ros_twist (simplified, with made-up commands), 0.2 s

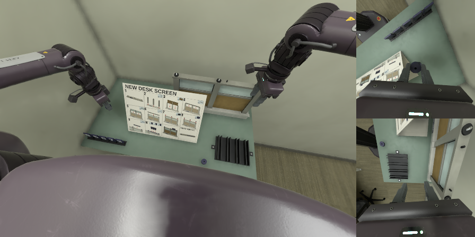R 513 -233 320, 0 0 -100, 99 12 0, 45. L 432 444 191, 0 0 -100, 60 80 0, 28. Base. Camera 119 15 773, 47 9 -88, 19 -98 0

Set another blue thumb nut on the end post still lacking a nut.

right_twist: {linear: {x: -0.151, y: 0.081, z: -0.158}, angular: {x: 0.02, y: -0.01, z: 1.38}}
right_gripper: {position: 0.045}
left_twist: {linear: {x: 0.076, y: -0.177, z: 0.192}, angular: {x: 0.00, y: -0.02, z: 0.14}}
left_gripper: {position: 0.000}
cmd_vel: {linear: {x: 0.000, y: 0.000}, angular: {z: 0.00}}
